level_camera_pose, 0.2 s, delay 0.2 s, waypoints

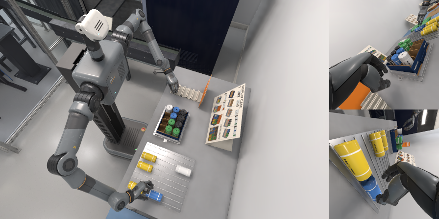R -78 1196 79, 60 76 -25, 37 1 93, 51, tips 16 13 124, 27 81 125, 6 80 124, -13 40 67. L 87 1147 792, 22 91 -36, -46 42 78, 20, tips 17 -29 123, 25 -65 124, 6 -65 124, -13 -40 66. Base. Camera 1275, 2 88 48, 100 -2 0
R480799270560576475537501593051t500500500i500500500m500500500r500500500 L522787448522591464454542578020t500500500i500500500m500500500r500500500 B500500500

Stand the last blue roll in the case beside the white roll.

R480805271560576475537501593051t500501500r500500499 L522787448521591463454542578020
